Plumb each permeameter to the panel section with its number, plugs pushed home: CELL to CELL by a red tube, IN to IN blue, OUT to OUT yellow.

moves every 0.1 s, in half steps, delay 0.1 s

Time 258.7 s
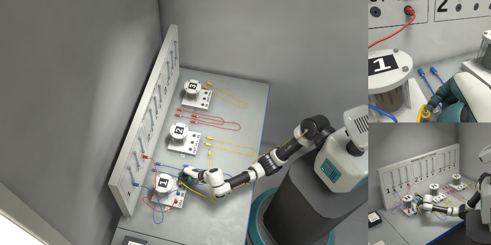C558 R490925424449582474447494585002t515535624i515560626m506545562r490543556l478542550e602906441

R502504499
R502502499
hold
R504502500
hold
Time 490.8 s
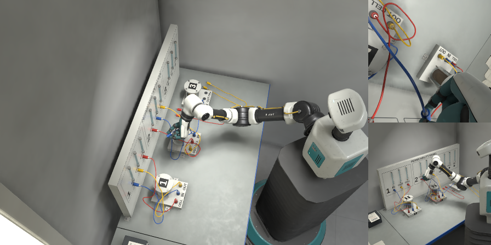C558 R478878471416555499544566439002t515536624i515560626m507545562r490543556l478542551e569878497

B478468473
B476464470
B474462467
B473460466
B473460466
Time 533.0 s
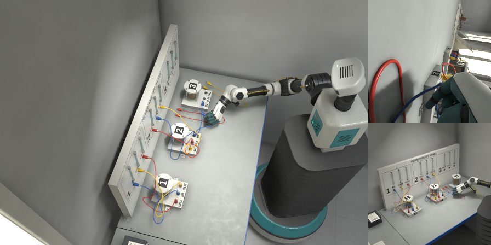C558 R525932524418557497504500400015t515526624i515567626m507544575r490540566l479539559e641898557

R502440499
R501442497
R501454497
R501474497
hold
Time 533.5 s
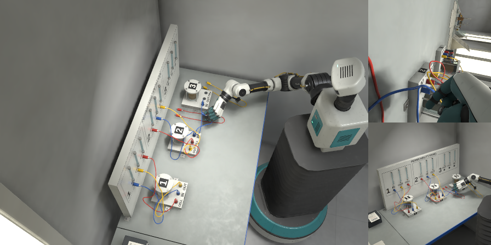C558 R525921524418558497504500400015t515526624i515567626m507544575r490540566l479539559e640894562

hold
hold
R501486497502504499500t500502500i500497499
R501472497502510499500t501508499i501491498m500499498r500500498l500501499
R501452497503520496500t500503499i500496499m500500499r500500499l500501500
R503444501503528496500t500499501i500502501r500500501l500500501
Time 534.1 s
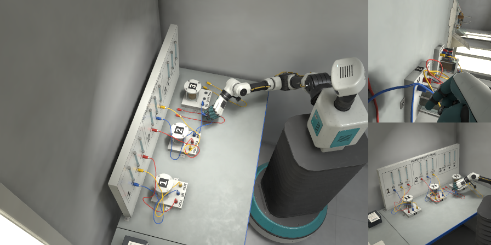C558 R525918524418558499502501400011t515528624i515564625m507544574r490540566l479539559e640893562

R505450511503540496500i499505501m500500501r500500501l500500501
R508468525504548498500t500498501
R508490534502552499500
R507510537501554502500
R505542529498550505500
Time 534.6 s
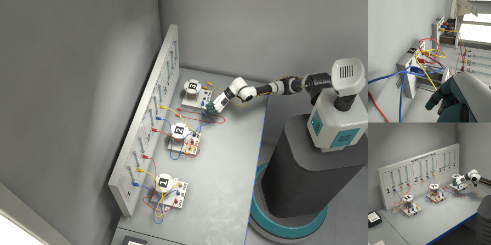C558 R526909529424560526470503405012t515527625i515566625m507544574r490540566l478539560e643898557

R503570516499546507500
R503576505501534506500
R502564499502522504500
R501536497501510502500
R501516497
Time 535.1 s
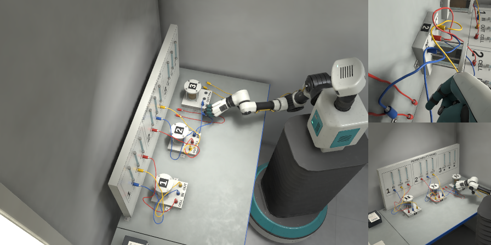C558 R527922534434558548441500419012t515528625i515566625m507544574r490540566l478539560e649909536

hold
hold
hold
R496506502500508500500
R490518507500516500500
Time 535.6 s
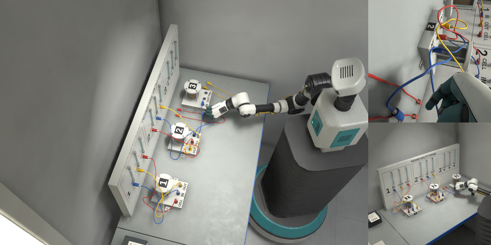C558 R527925534435557549439500420012t515528625i515566625m507544574r490540566l478539560e649910534

R483536510500524500500
R479546512501526502500
R485548510501520502500
R491542504502512499500
R496528502
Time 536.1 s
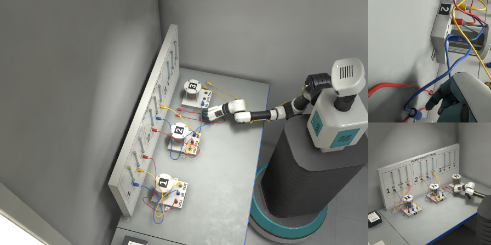C558 R524935537444557560427500432012t515528625i515566625m507544574r490540566l478539560e646912526

R500516500500502500500
R502506499
hold
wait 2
Rt500506500i500496500
hold
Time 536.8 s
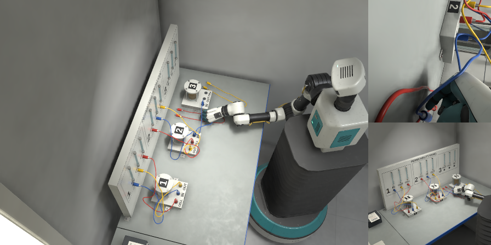C558 R524938537445557561426500433012t515528625i515566625m507544574r490540566l478539560e646913524

Rt500506500i501496500
Rt500505500i501495500
Rt500501500i500499500
Rt501512496i502488496m500500498r500500499l501500499
Rt502523491i503478491m500500497r500500497l501500497
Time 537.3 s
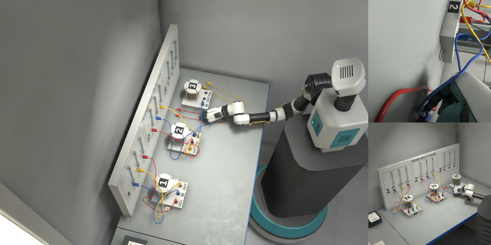C558 R524938537445557561426500433005t515533625i516562626m507544574r490540566l478539560e646913524

Rt503530487i505472487m500500497
Rm500500497r500500497
Ri505473488m500500497r500500497l501500498
Rm500500497l501500498
Rm500500497r500500497l500500498
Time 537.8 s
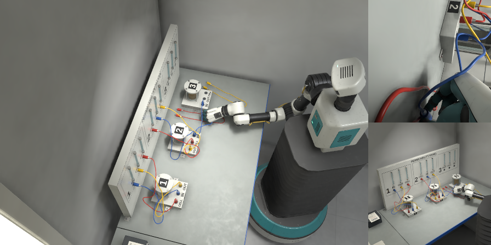C558 R524938538445557561426500433000t515537624i516560625m507544570r490540562l479539556e646913524

Rm500500497r500500497l500500498
hold
Rm500500497r500501497l500501498
R502496499
R502492499
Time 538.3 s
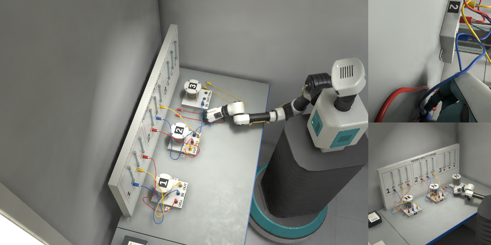C558 R524938538445557561426500433000t515537624i516560625m507544566r490540558l479540553e646913524

R502484499m500501498r500501499l500501499
R500474500
R499468498
R501470497r499501499l500501499
R501476497
